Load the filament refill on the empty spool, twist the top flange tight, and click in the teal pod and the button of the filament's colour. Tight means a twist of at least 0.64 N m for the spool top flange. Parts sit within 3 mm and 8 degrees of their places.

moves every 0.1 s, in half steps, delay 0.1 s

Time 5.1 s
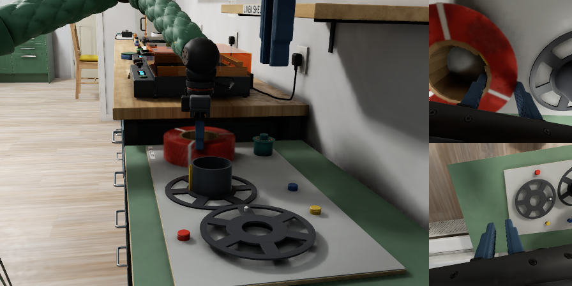C516 R518515382500600500471500596018e422498308 L494582517500600500503500400049e430482617

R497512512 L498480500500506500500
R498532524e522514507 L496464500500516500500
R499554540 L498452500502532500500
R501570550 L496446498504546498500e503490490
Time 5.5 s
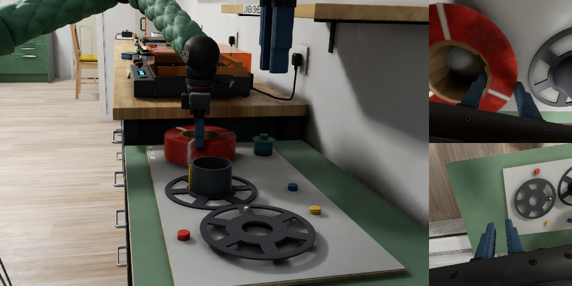C516 R519522386500600500471500596018e424501309 L494577516500600498491498400050e428482618

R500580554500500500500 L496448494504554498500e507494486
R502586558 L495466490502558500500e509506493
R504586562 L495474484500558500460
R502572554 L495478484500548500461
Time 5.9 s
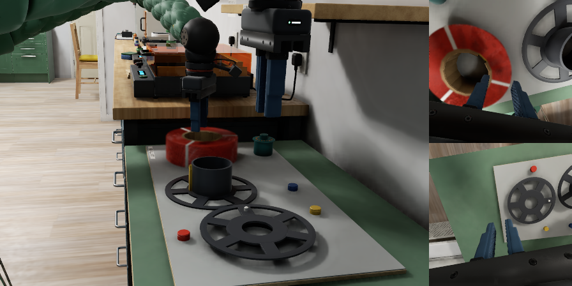C516 R519539398500600500471500596018e429500311 L494569514500600500452500412039e428480617

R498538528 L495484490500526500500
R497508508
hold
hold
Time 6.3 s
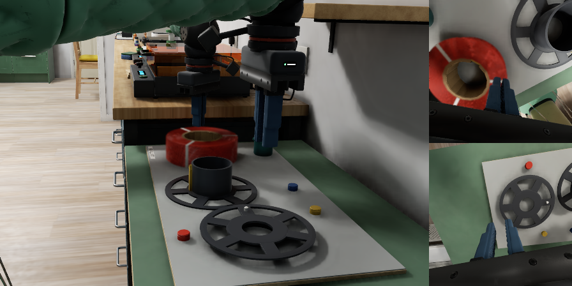C516 R520545401500600500471500596018e430501312 L493568512500600500443500418000e429480617

hold
L498506504500488500540
L497516508500474500540
L497520508500468500540
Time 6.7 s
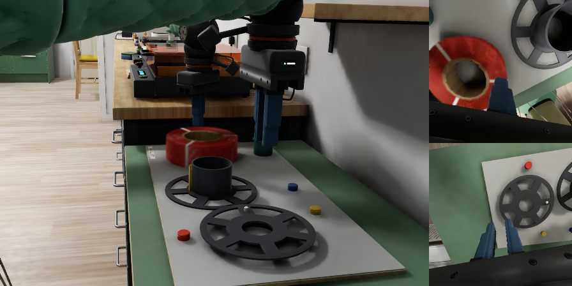C516 R520545401500600500471500596018e430501312 L493569513500600500450500413019e429481617

L497522510500466500540
L499520508500466500526
L499520510500466500500
L497522508500470500500
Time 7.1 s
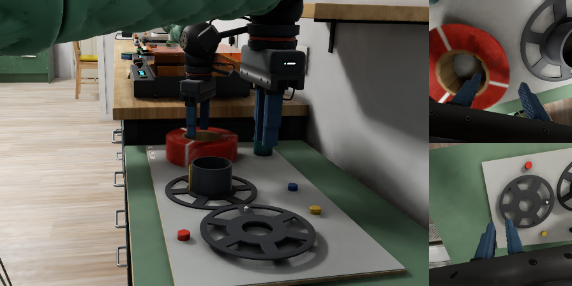C516 R520545401500600500471500596018e430501312 L494574515500600500472500404066e429481617

L497522508500476500500
L498522506500482498500e511508491
L498522504500484498500e511510493
L498524502e515514489
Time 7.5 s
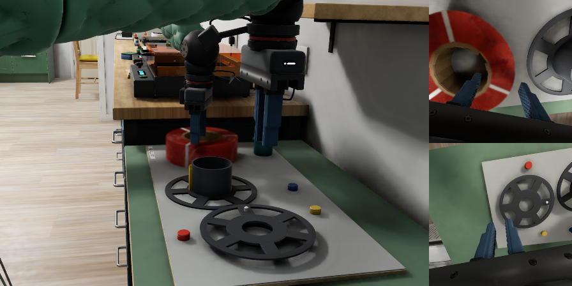C516 R520545401500600500471500596018e430501312 L493579516500600500487500401066e429482617

L498522500
L498512502
hold
L498498502
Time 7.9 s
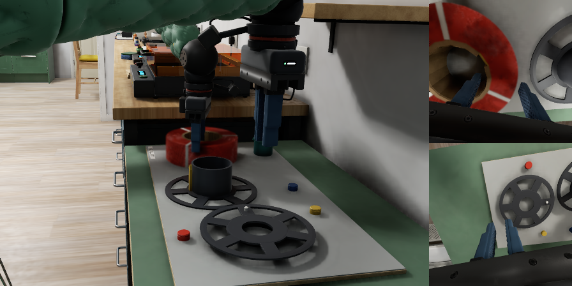C516 R520545401500600500471500596018e430501312 L494583516500600500488500401066e430483616

hold
L498498500500500500460
L498498502500500500460
L498496502500500500460
L498496502500500500460
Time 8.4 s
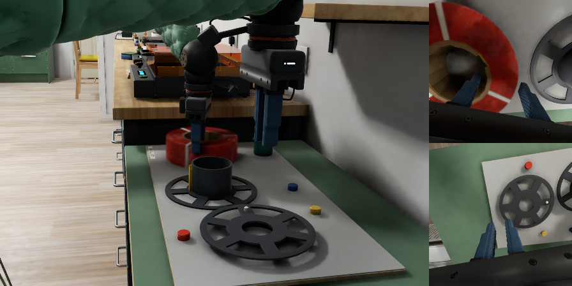C516 R520545401500600500471500596018e430501312 L494583516500600500488500401050e430483616

L498496502500500500490
L498496502500500500490
R498500504 L498494500500502500490
R497512512e517506509 L498480500500508500500
R498528522e523510512 L498462500500518500500
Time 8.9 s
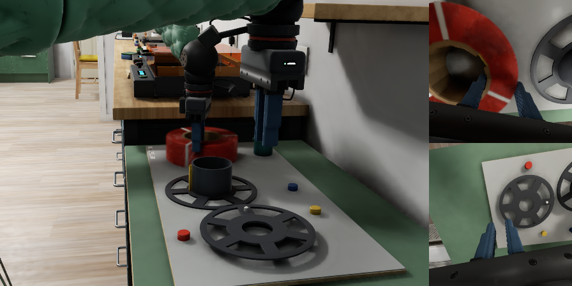C516 R520545402500600500471500596018e431501312 L493583516500600500487500401049e430483617

R500550536e533508518 L498450500502534500500
R499566548e538500525 L496440498504548498500
R500576554e544494531 L496444494504554498500
R502580556e548492535 L495450490502556498500
